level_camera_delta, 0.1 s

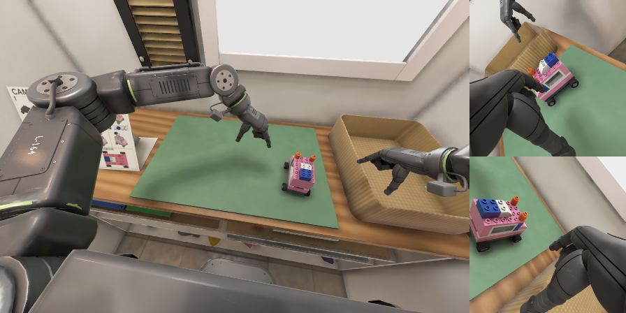R 364 353 220, -1 100 3, -24 -3 97, 59, tips 13 -10 103, 13 86 105, 6 37 63, -8 34 55, -18 33 48. L 58 354 339, 0 100 0, -97 0 26, 61, tips 13 11 103, 13 -89 104, 5 -37 62, -8 -34 56, -18 -33 50. Base. Head 8 51. Camera 537, 0 78 62, 100 0 0

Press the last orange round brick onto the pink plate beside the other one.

R524503475497500499501t500500500i500503499m500500500r500500500l500500501 L500500500500500500499t500499500i500500500m500500499r500500500l500500500 B500500500 E499500
